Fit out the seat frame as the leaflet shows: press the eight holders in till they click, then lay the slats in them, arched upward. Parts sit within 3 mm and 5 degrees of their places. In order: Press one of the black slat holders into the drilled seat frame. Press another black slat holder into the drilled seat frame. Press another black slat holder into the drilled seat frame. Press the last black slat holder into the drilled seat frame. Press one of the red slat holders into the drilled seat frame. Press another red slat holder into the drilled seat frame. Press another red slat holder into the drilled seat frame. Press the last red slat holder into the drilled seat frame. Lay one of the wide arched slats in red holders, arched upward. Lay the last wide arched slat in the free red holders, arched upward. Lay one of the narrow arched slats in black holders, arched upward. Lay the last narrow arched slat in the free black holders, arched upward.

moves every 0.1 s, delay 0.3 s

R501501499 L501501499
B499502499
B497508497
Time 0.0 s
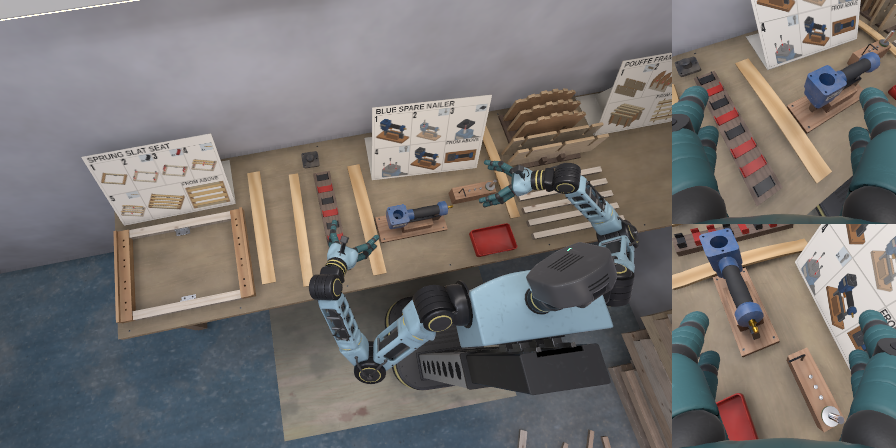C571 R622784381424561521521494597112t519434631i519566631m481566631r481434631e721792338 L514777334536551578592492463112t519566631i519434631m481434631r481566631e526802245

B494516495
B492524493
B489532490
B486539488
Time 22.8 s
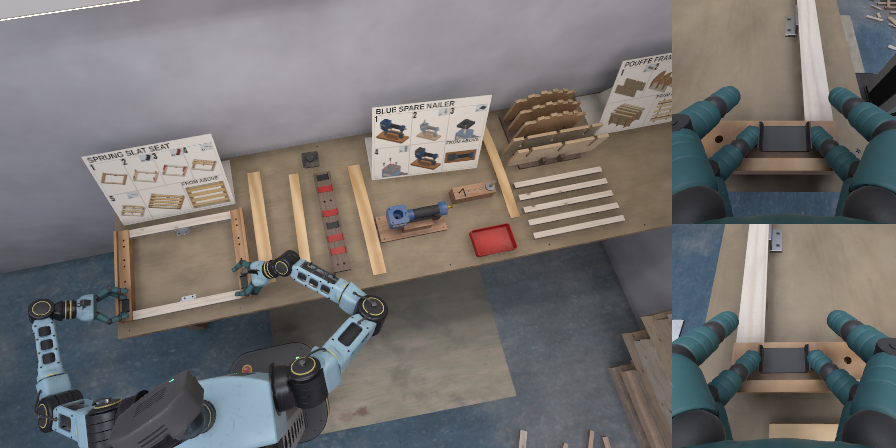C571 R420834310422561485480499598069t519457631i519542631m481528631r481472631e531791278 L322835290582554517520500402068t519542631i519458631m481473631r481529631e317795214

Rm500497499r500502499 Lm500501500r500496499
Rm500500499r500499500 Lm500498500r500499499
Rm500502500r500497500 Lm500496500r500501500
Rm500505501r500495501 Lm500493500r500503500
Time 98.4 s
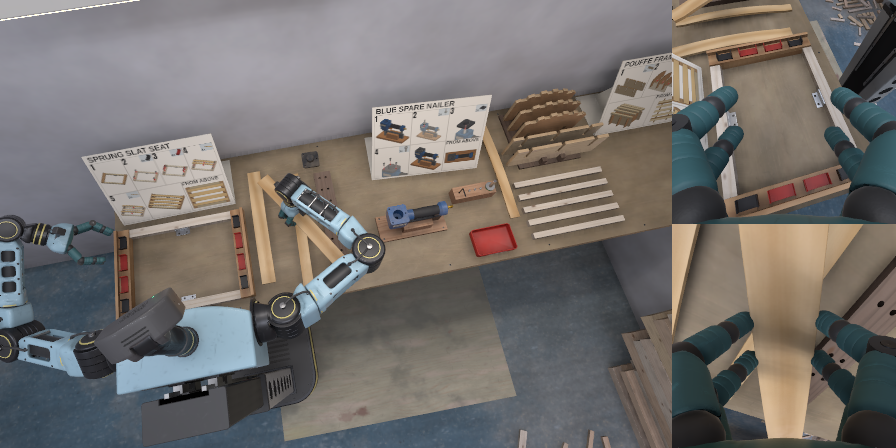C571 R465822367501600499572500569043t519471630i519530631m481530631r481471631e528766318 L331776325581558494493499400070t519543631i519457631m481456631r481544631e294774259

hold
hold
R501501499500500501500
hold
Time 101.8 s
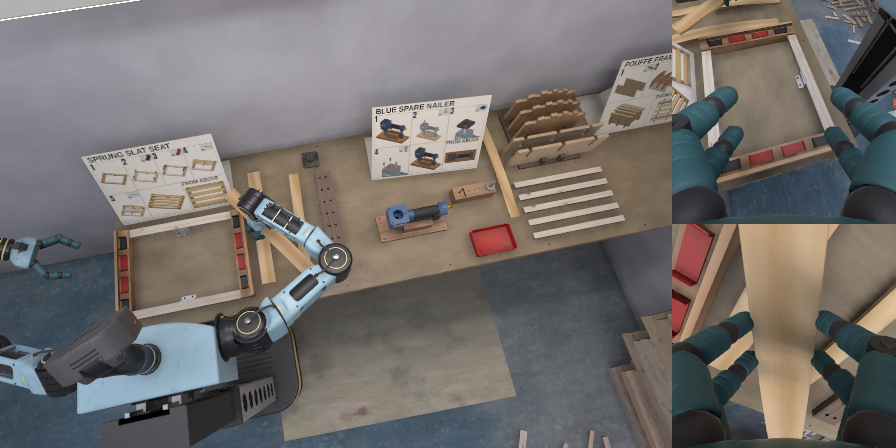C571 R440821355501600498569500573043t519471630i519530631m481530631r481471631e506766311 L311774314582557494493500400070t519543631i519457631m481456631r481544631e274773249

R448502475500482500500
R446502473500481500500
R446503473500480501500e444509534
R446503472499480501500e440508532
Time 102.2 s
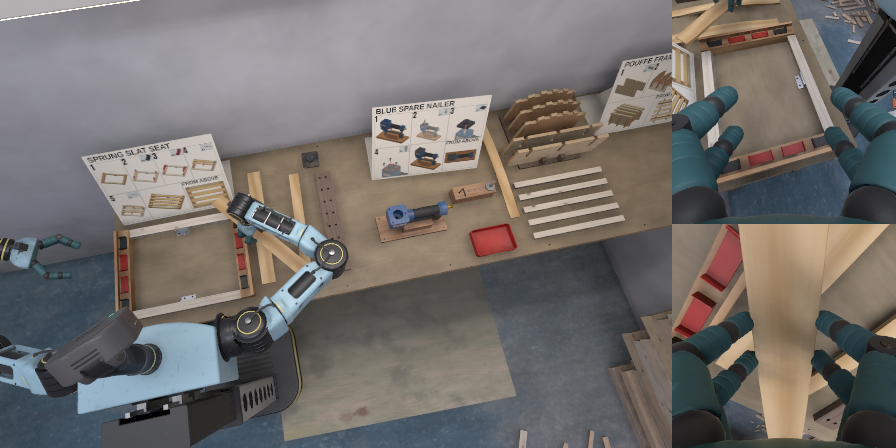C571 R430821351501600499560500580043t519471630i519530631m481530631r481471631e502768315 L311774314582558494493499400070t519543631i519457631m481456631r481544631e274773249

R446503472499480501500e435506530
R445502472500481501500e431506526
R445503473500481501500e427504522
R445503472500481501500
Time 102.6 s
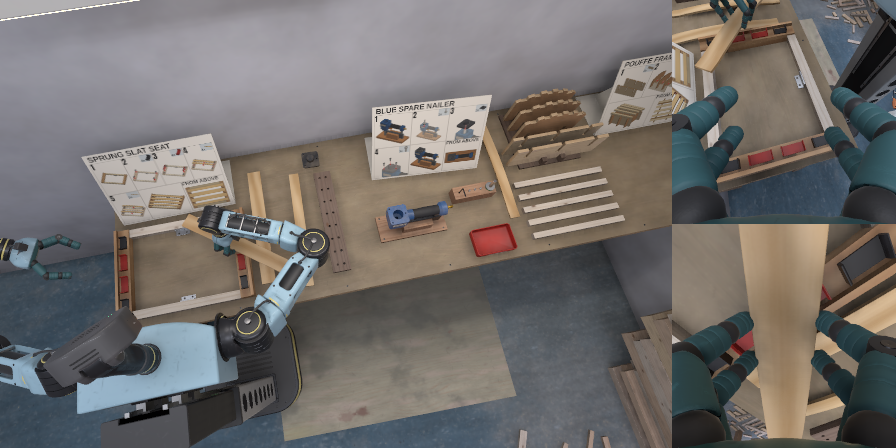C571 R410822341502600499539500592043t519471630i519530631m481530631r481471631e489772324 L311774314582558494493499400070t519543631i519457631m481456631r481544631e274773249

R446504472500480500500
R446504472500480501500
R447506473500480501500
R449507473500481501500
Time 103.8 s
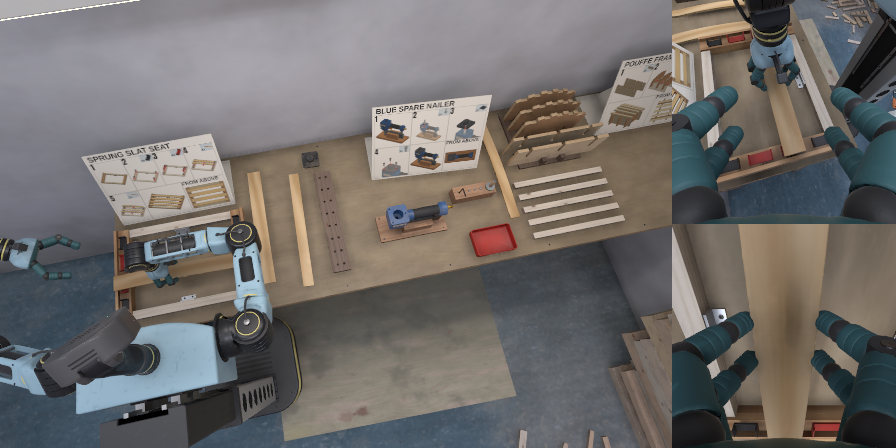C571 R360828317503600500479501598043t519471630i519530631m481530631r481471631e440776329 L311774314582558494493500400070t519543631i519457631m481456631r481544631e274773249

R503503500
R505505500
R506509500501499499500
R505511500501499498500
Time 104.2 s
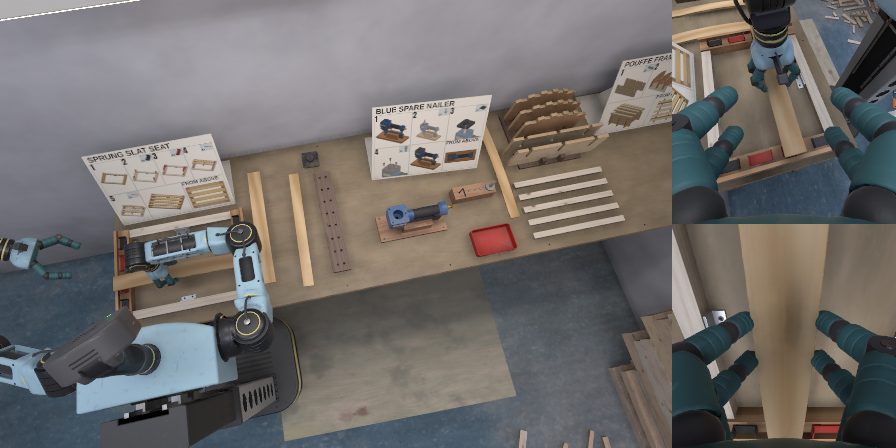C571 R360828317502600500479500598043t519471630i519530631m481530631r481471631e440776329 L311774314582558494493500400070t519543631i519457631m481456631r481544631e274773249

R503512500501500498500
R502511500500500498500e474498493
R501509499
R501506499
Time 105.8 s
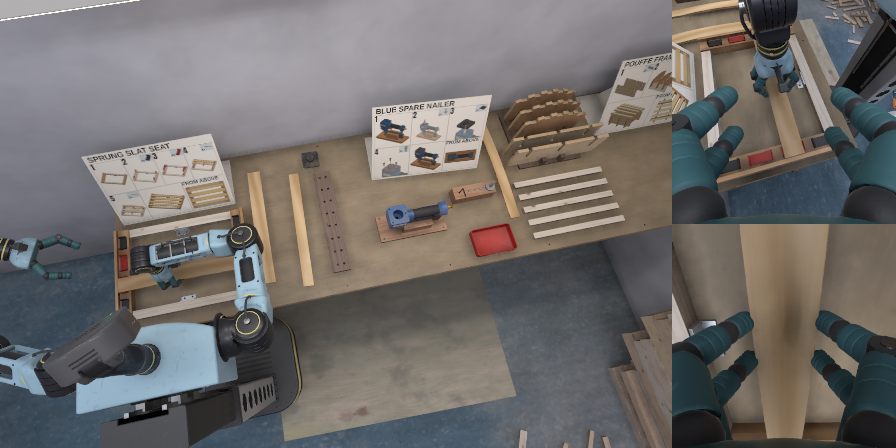C571 R360836317502600501479500598043t519471630i519530631m481530631r481470631e441778329 L311774314582558494493500400070t519543631i519457631m481456631r481544631e274773249

Rt500500499i500501500m500501500r500499500
R503502500t500498500i500503500m500503500r500498500
Rt500496500i500504500m500504500r500496500
Rt500491500i500509500m500509500r500491500
Rt500492500m500508500
Ri500505500m500505500
Rt500499501r500498500
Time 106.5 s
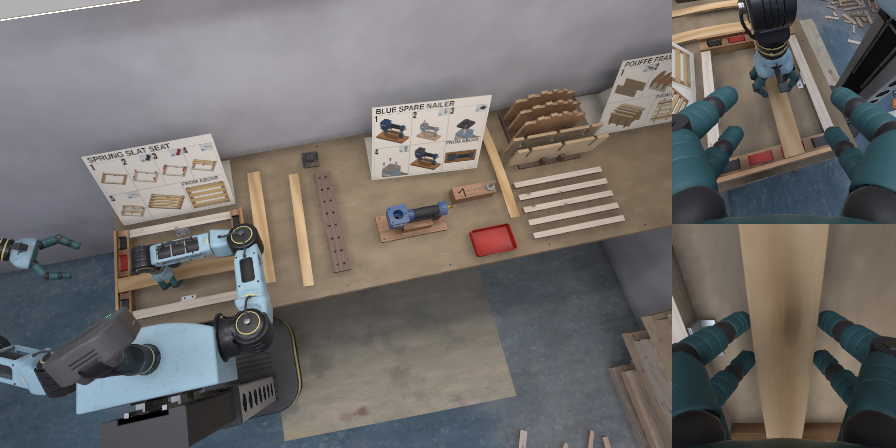C571 R360836317502600500479500598051t519466630i519534631m481534631r481467631e441778329 L311774314582558494493500400070t519543631i519457631m481456631r481544631e274773249

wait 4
R503500499
hold
hold
hold
R502490499
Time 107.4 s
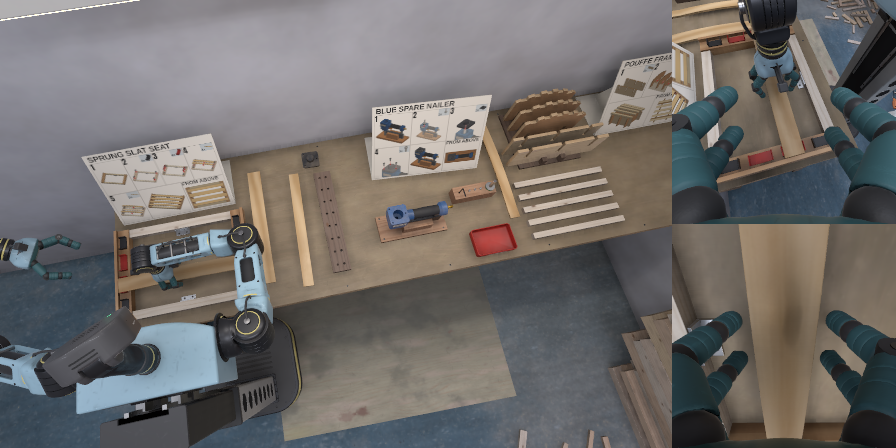C571 R361836317502600500479500598063t519460631i519540631m481540631r481460631e441778329 L311774314582558494493500400070t519543631i519457631m481456631r481544631e274773249

R504479501500501500500
R510473510500506500500
R518475521500512500500
R525482531499518500500
R530488537499521500500
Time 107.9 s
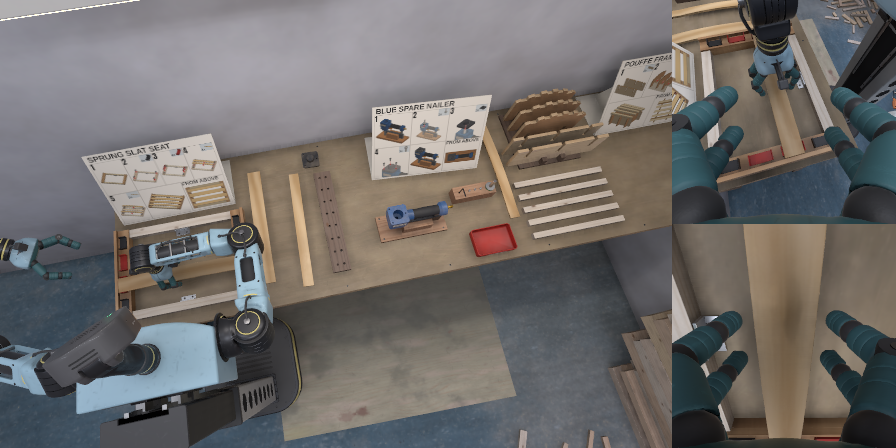C571 R361832317502600501479500598063t519460631i519540631m481540631r481460631e441777329 L311774314582558494493500400070t519543631i519457631m481456631r481544631e274773249

R532493540500522499500
R532495540500522499500e506491503
R532496539500522499500
R532497539500523499500
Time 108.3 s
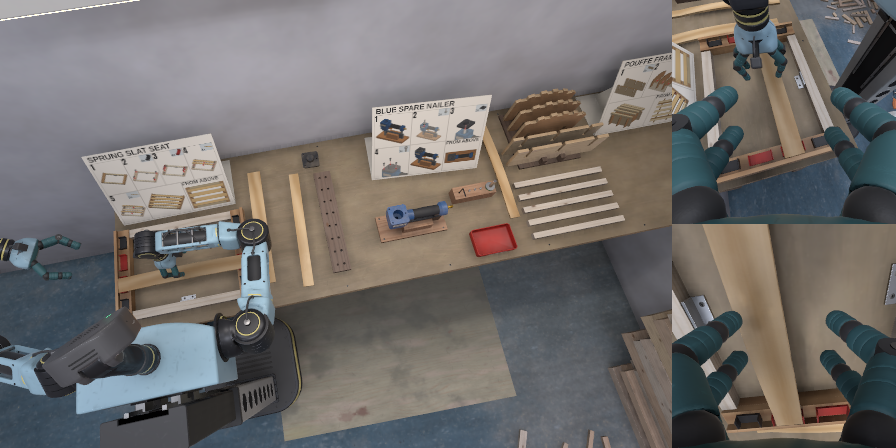C571 R368825326501600499498501600063t519460631i519540631m481540631r481460631e449775331 L311774314582557494493500400070t519543631i519457631m481456631r481544631e274773249

R533498540500523499500
R534498540500523499500
R534499539500522500500
R534499538500522500500
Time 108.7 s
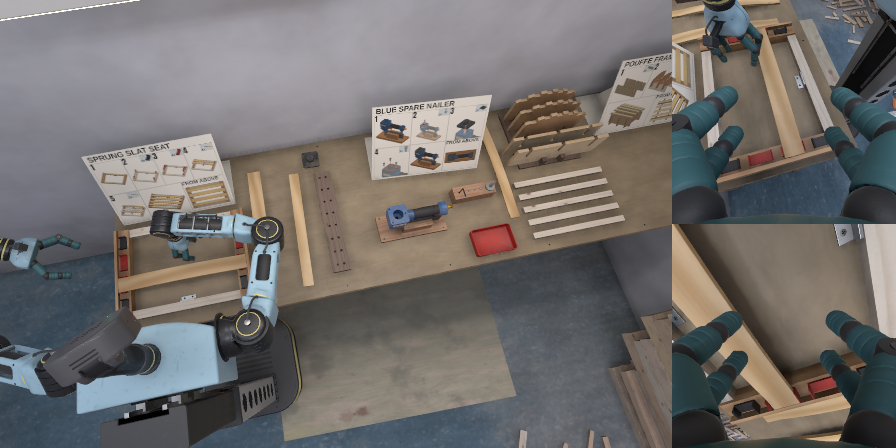C571 R379823341502600499525501597063t519460631i519540631m481540631r481460631e459773332 L311774314582557494493500400070t519543631i519457631m481456631r481544631e274773249

R534500538500523500500
R534500539500523499500
R534501539501523499500
R534501538501522499500
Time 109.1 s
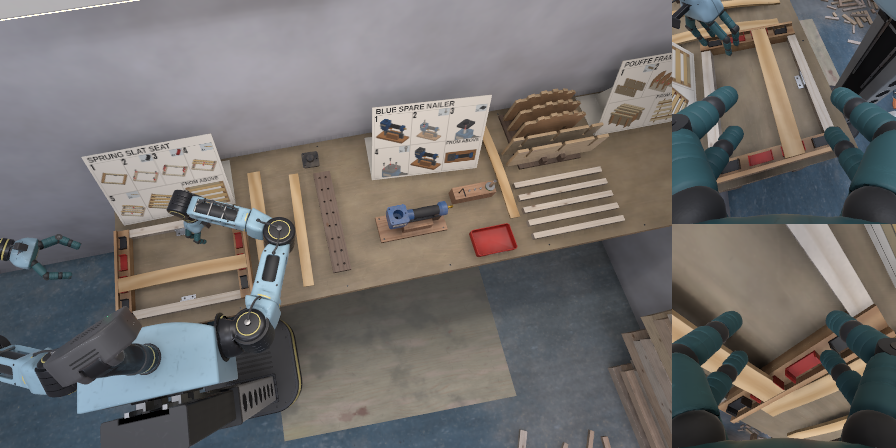C571 R390822355502600497552501586063t519460631i519540631m481540631r481460631e467772331 L311774314582558494493500400070t519543631i519457631m481456631r481544631e274773249

R535501538500522499500e489492504
R535501538500522500500e489491504
R535502538500523500500
R535503537501523500500
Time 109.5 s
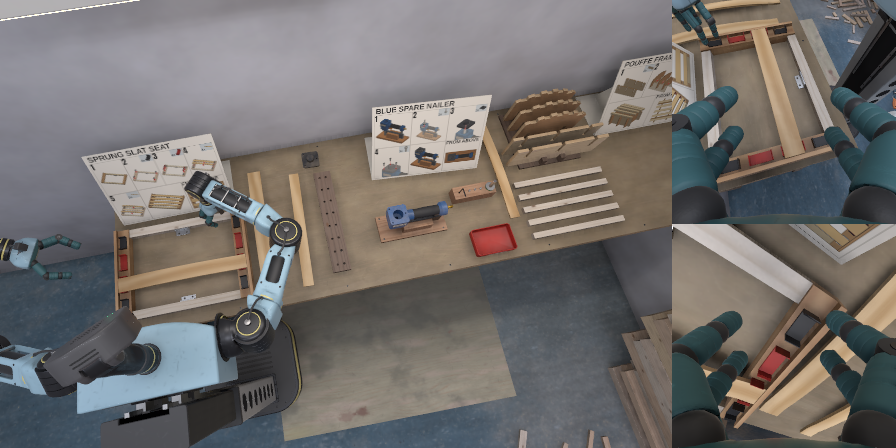C571 R402822369502600497574501568063t519460631i519540631m481540631r481460631e471772331 L311774314582558494493500400070t519543631i519457631m481456631r481544631e274773249

R534504536501522499500
R532505534501521499500
R527508529500517499500
R521509522501513500500
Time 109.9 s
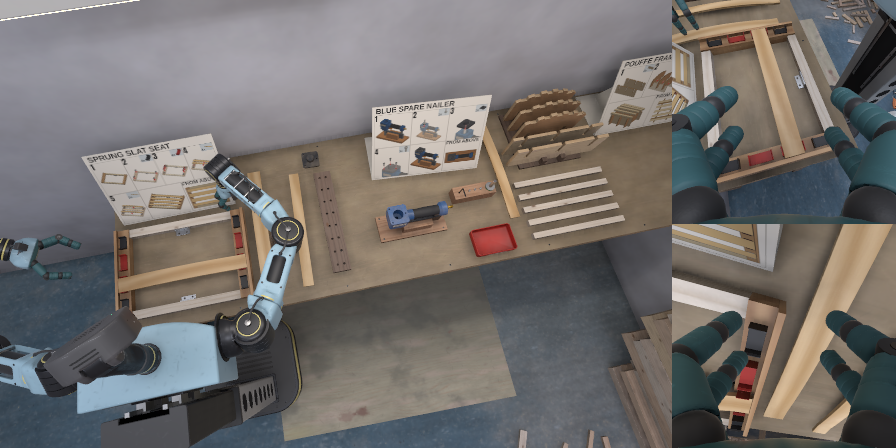C571 R414822383501600495590501544063t519460631i519540631m481540631r481460631e472770331 L311774314582558494493500400070t519543631i519457631m481456631r481544631e274773249

R513507512501508500500
R506504505
hold
hold
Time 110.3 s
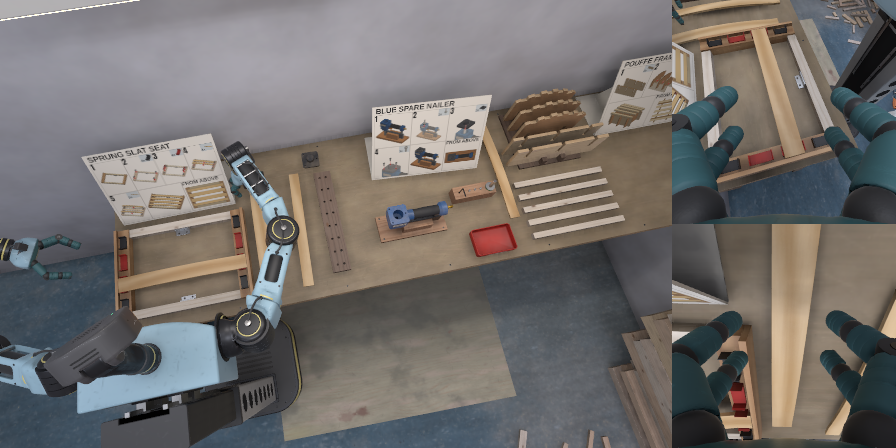C571 R424824394500600494597501523063t519460631i519540631m481540631r481460631e468769332 L311774314582558494493500400070t519543631i519457631m481456631r481544631e274773249

hold
hold
hold
R501501499
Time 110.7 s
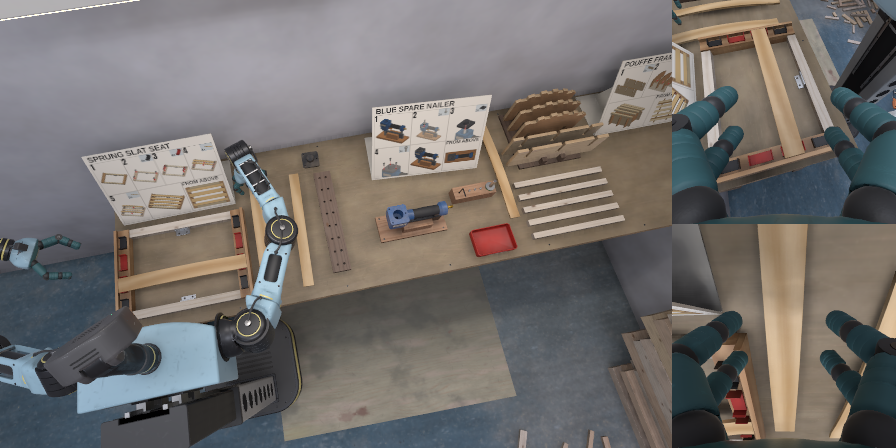C571 R425825396500600495598501519063t519460631i519540631m481540631r481460631e467769332 L311774314582558494493500400070t519543631i519457631m481456631r481544631e274773249

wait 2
R501513498t500501500i500499500m500499500r500501500
R501525497
R501538497
R500544497500500499500
R501542497
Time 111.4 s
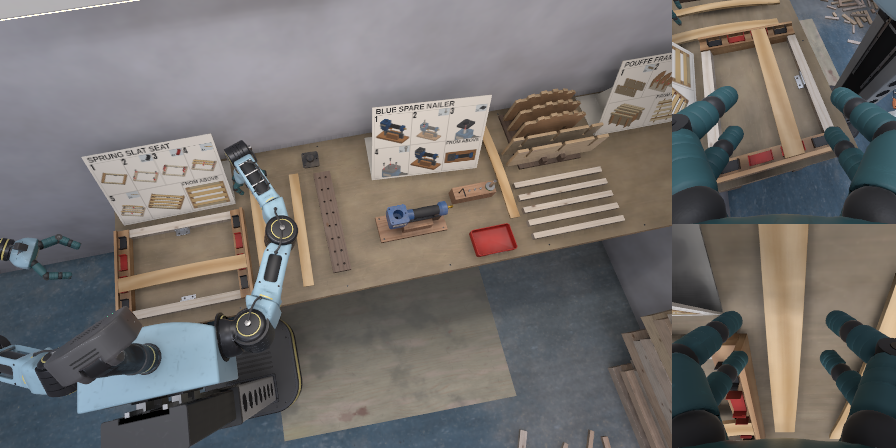C571 R425826396500600495598500520063t519460631i519540631m481540631r481460631e467770332 L311774314582558494493500400070t519543631i519457631m481456631r481544631e274773249

R501534498
R501521499
R501510499
hold
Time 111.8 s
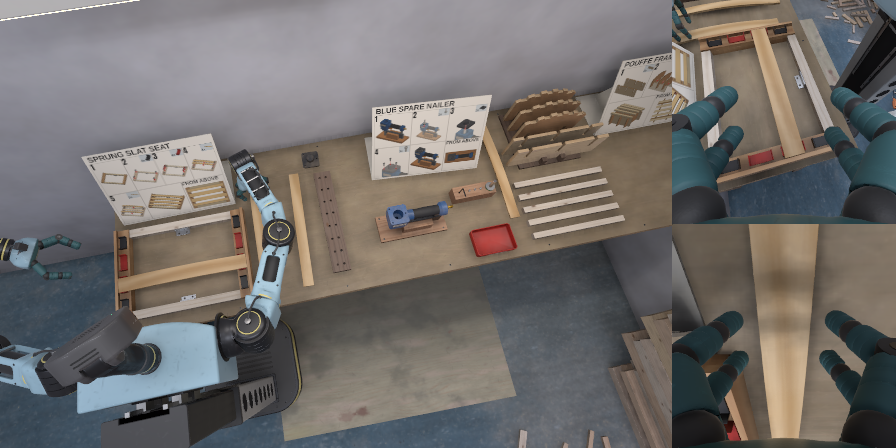C571 R425840395501600495598500520062t519461631i519539631m481539631r481461631e464775331 L311774314582558494493500400070t519543631i519457631m481456631r481544631e274773249

hold
R501501499500500501500t500506500i500494500m500494500r500506500
R501501500t500512500i500488500m500488500r500512500
R502501500501500501500t500512500i500488500m500488500r500512500
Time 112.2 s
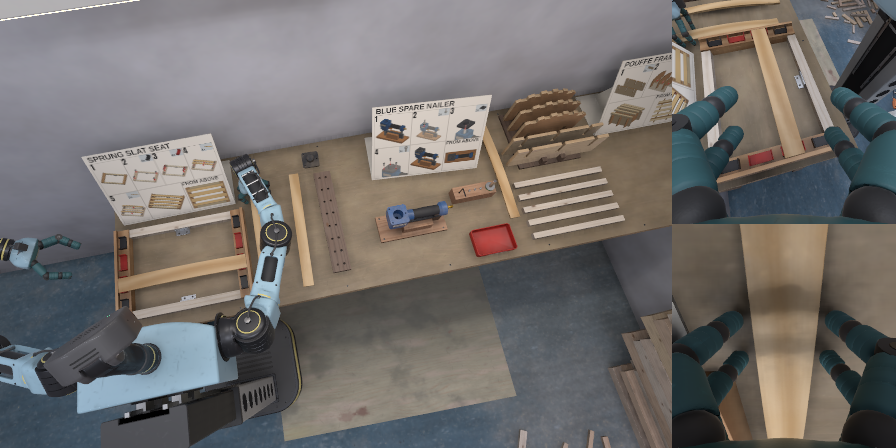C571 R425845395502600495598499520062t519461631i519539631m481539631r481461631e463777330 L311774314582558494493500400070t519543631i519457631m481456631r481544631e274773249

Rt500502500i500496500m500496500r500504500
Rt500509497i500485497m500485497r500514497
R501501499t500517494i500473491m500473491r500526492
Rt500522493i500467488m500467488r500532489
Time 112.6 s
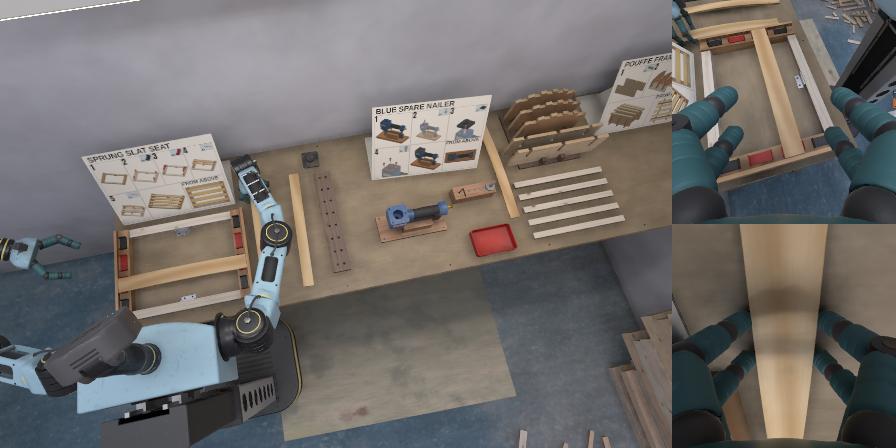C571 R425845395501600495598500520046t519469632i519532631m481532631r481469631e463778330 L311774314582558494493499400070t519543631i519457631m481456631r481544631e274773249

hold
Rt500520494i500469489
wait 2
R501491499 L500499505500498500500
R502480499500499501500e498487504 L498498511500496500500
R503467495500497501500e506482505 L495497518500493500500
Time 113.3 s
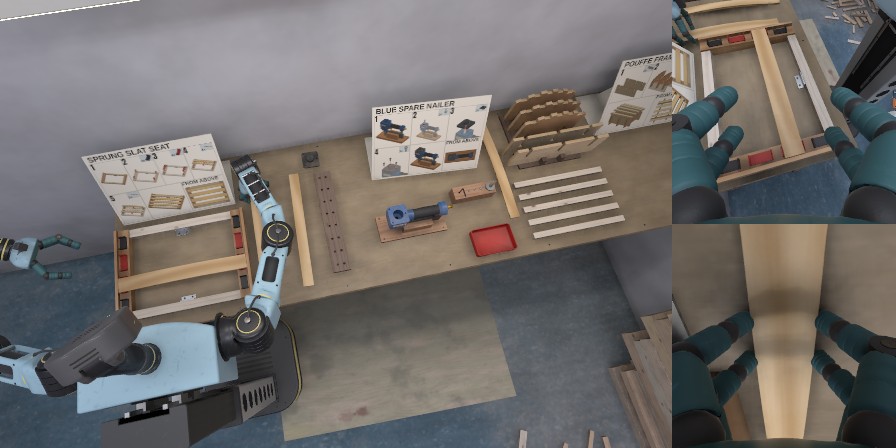C571 R425845395501600496598500520044t519470630i519530631m481530631r481470631e464778330 L311774314582558494493500400070t519543631i519457631m481456631r481544631e274773249

R504460490499494500500 L493498523500491500500
R504459480499488500500 L492499528500489500500
R504462471499483500500 L491499531501488500500
R503466464499480500500 L491499533501487501500
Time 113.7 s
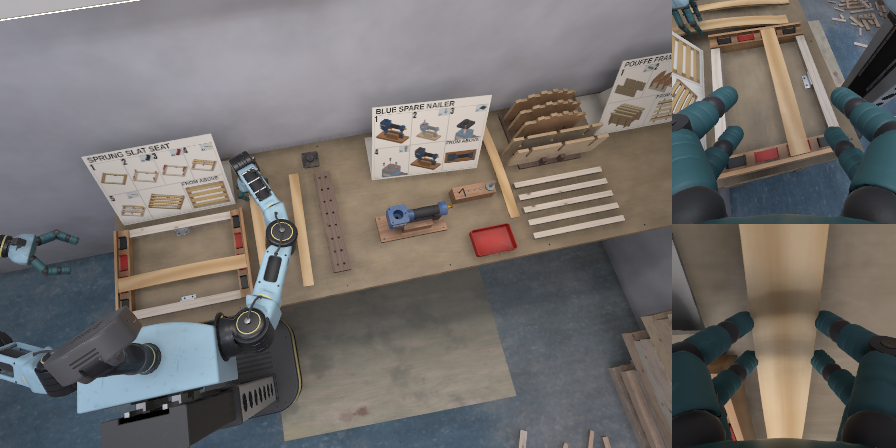C571 R425837394500600497598500522043t519471630i519530631m481530631r481470631e467775331 L309773319582557499499499400070t519543631i519457631m481456631r481544631e274774251

R502469461498480500500 L492498532500487501500
R499472460498480500500 L494497529500489501500
R497474460498481500500 L495497526500490500500
R496479465498484500500 L496497521501492500500
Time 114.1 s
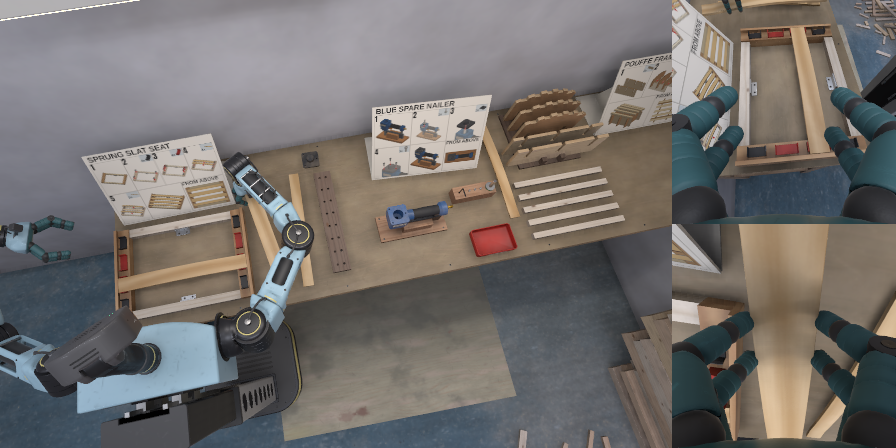C571 R426823384501600498591500541043t519471630i519530631m481530631r481470631e479771328 L305773330581557510513499401070t519543631i519457631m481456631r481544631e276775257

R497484472498488500500 L498498516501493501500
R499491483498493500500 L500498509
R500496492
L502500501500499500500
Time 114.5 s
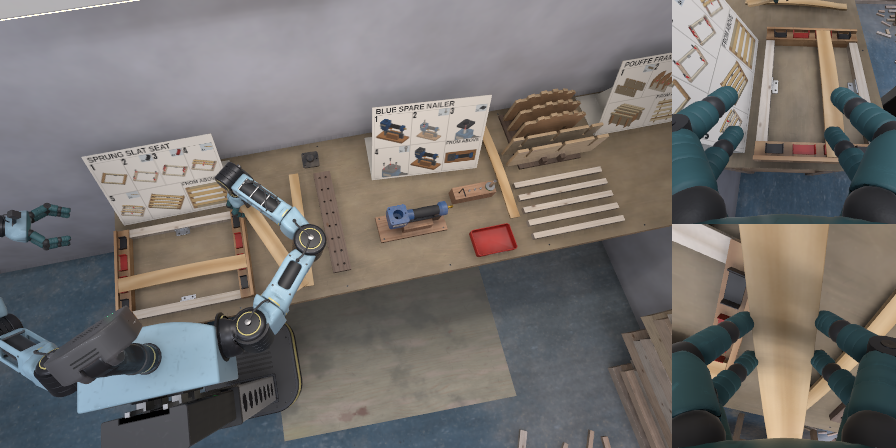C571 R424814371502600498580500560043t519471630i519530631m481530631r481470631e488768325 L303772339580557519524499403070t519543631i519457631m481456631r481544631e277774263

R501500499499499500500
hold
R502501499499500500500
hold
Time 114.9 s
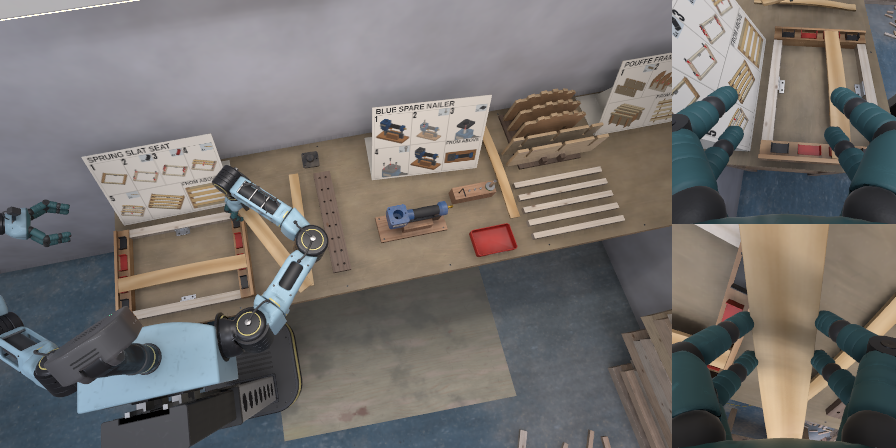C571 R424812368502600497577500563043t519471630i519530631m481530631r481470631e489768324 L302771341579557521526500404070t519543631i519457631m481456631r481544631e278774264

hold
hold
L502500498
hold
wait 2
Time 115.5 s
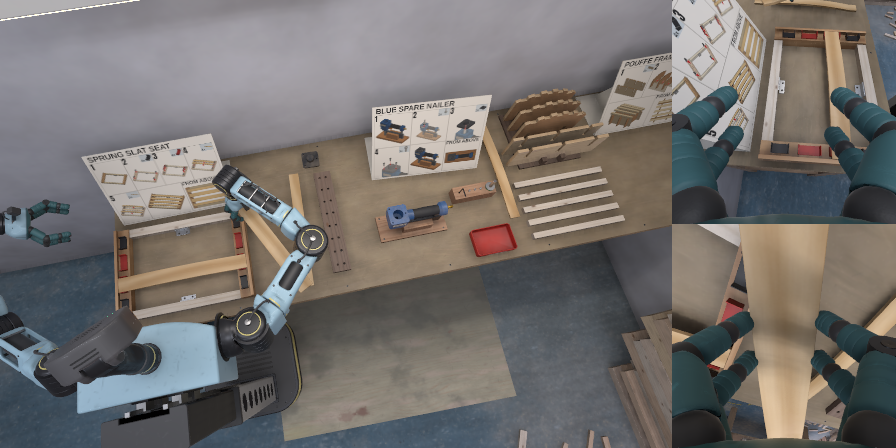C571 R424812368502600496577501563043t519471630i519530631m481530631r481470631e489768324 L302771341579557522527500404070t519543631i519457631m481456631r481544631e278774264

hold
B498501505
B492504519
B484507536
L500500495 B478508549
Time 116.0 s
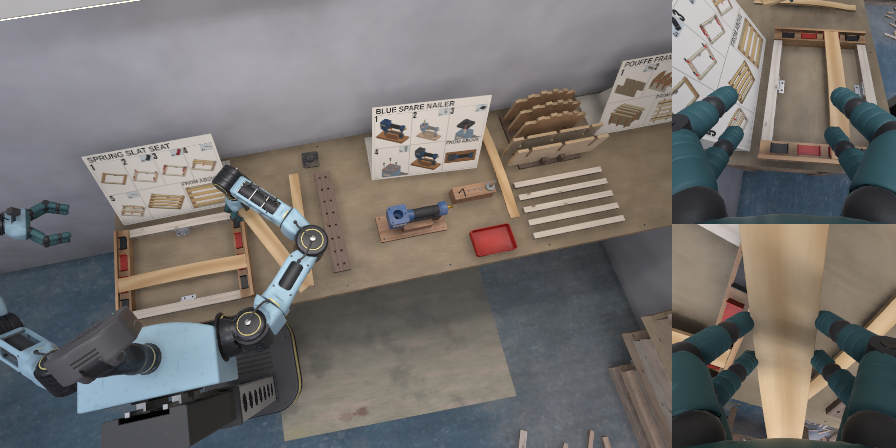C571 R424812368502600496577501563043t519471630i519530631m481530631r481470631e489768324 L302771341579557522527500404070t519543631i519457631m481456631r481544631e278774264

B476509553
B479509546
B486506531
B494502513
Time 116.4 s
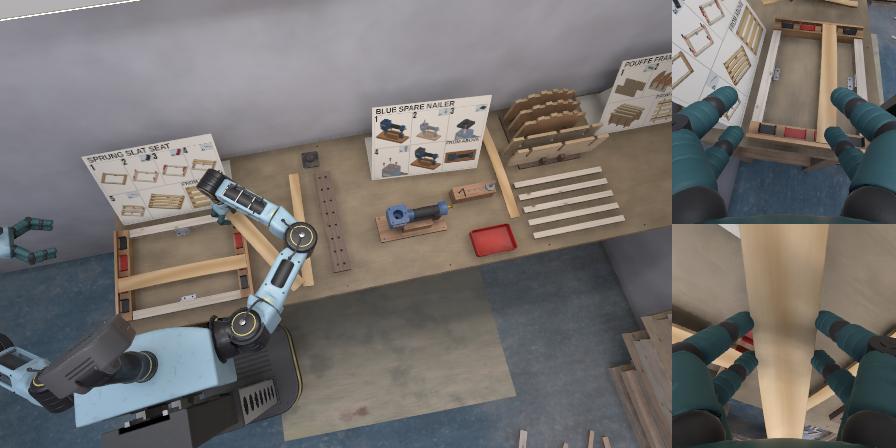C571 R410812363503600496571501571043t519471630i519530631m481530631r481470631e479768326 L291772325577557529536499407070t519543631i519457631m481456631r481544631e274774244

hold
hold
hold
hold
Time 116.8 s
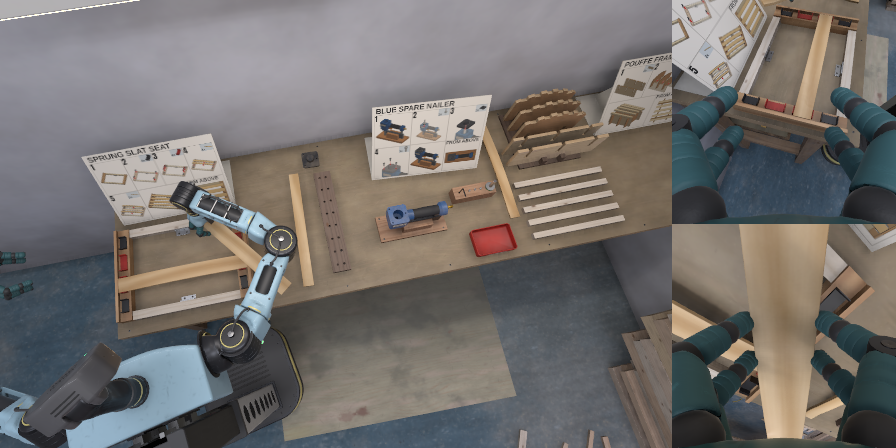C571 R396812355503600497563500577043t519471630i519530631m481530631r481470631e468768326 L282771305573557537545500411070t519543631i519457631m481456631r481544631e273774226

hold
hold
hold
R492503496500496500500 L503500500
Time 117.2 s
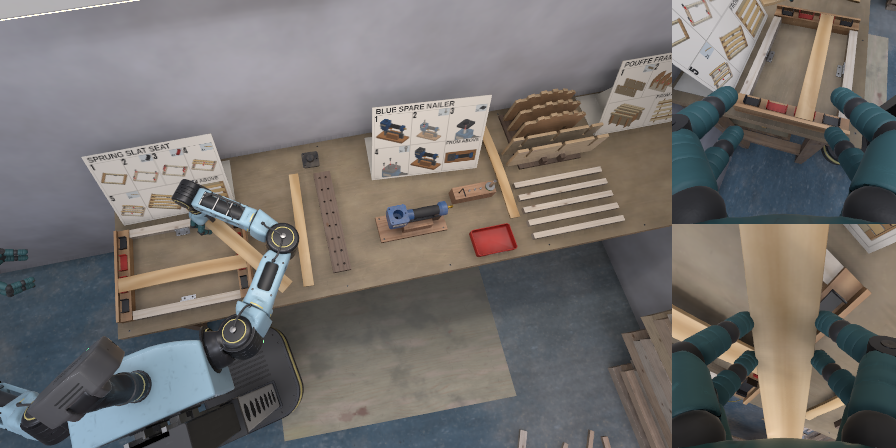C571 R396812356503600497563501577043t519471630i519530631m481530631r481470631e469768326 L282772307573557537545500411070t519543631i519457631m481456631r481544631e273774226

R480504490500491500500
R466506485500486499500
R457509483500482499500
R452511481499480500500
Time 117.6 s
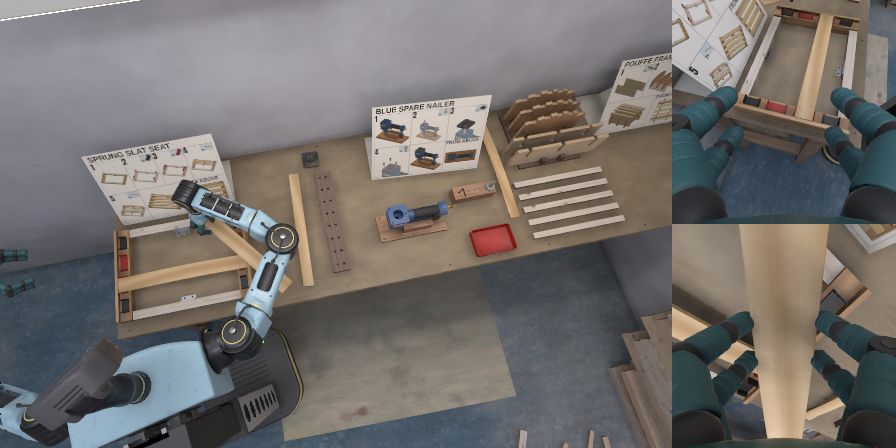C571 R396812356503600497563501578043t519471630i519530631m481530631r481470631e468768326 L283771307573557536545500411070t519543631i519457631m481456631r481544631e273774226

R451511480500479500500
R452511479500479500500
R452511479500479500500t500519495i500468488e437498497
R452512479500479501500e435496494
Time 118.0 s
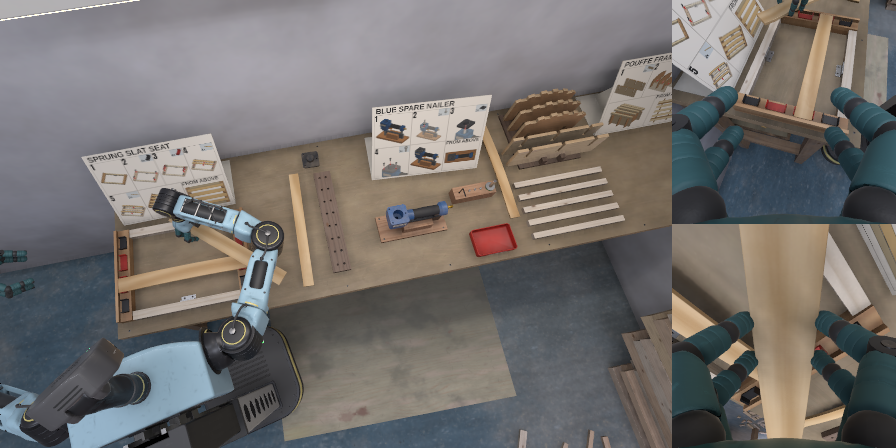C571 R381815351505600498546500589043t519471630i519530631m481530631r481470631e456770329 L282771306573557537545500411070t519543631i519457631m481456631r481544631e273774226

R452513479500479500500
R452513479500479500500
R453513479500479500500
R455514480500480501500
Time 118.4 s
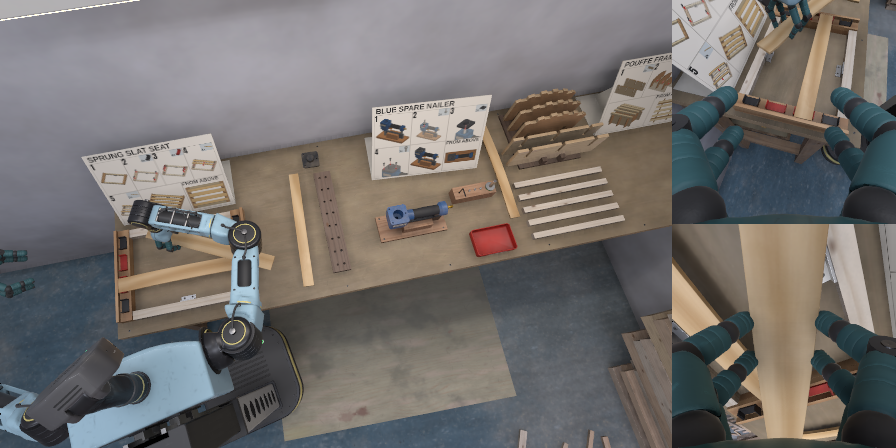C571 R363819344505600499521500598043t519471630i519530631m481530631r481470631e440770329 L282771306573557536545500411070t519543631i519457631m481456631r481544631e273774226

R458516480500481501500
R467517483500484501500
R477516487501488500500
R489511493
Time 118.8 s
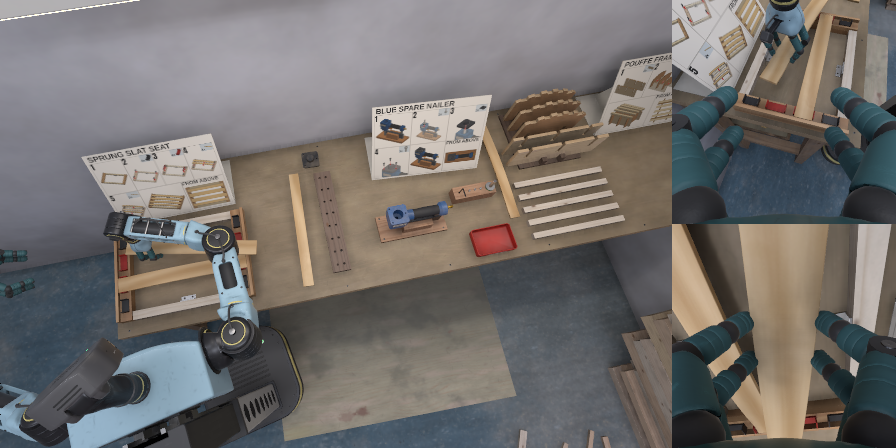C571 R345824337506600499496501600043t519471630i519530631m481530631r481470631e423771325 L282771306573557536545500411070t519543631i519457631m481456631r481544631e273774226

R497506496
R502502498500499501500
hold
hold
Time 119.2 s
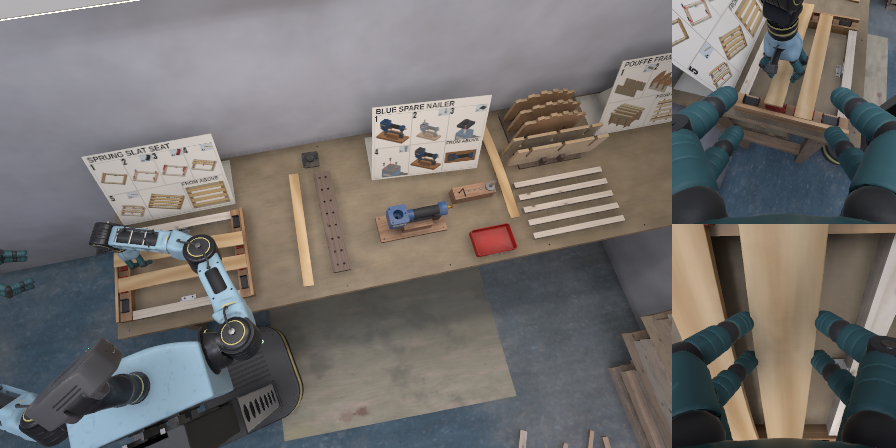C571 R334829332506600501480501598043t519471630i519530631m481530631r481470631e412772319 L282771306573557536545500411070t519543631i519457631m481456631r481544631e273774226

R504503498501500499500
R505506498502500497500
R505510498502500496500
R505513499
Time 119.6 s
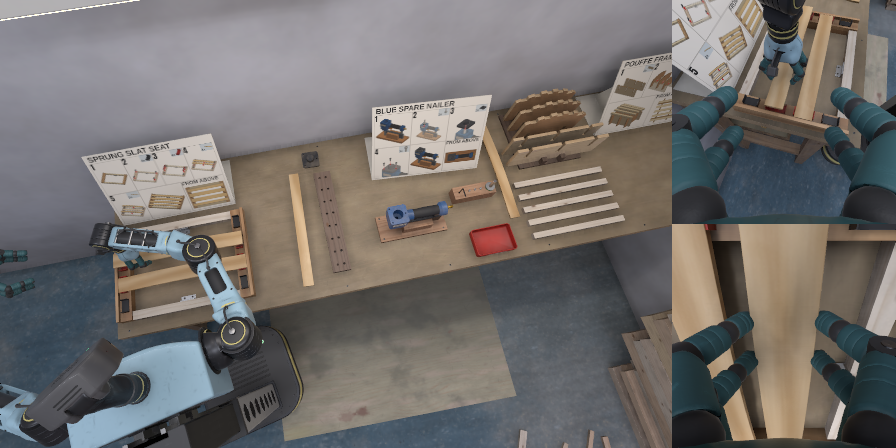C571 R334830332505600501479501598043t519471630i519530631m481530631r481470631e412772319 L283771306573557536545500411070t519543631i519457631m481456631r481544631e273774226

R504513498501500498500
R504512498501500498500
R503508498
R502505498
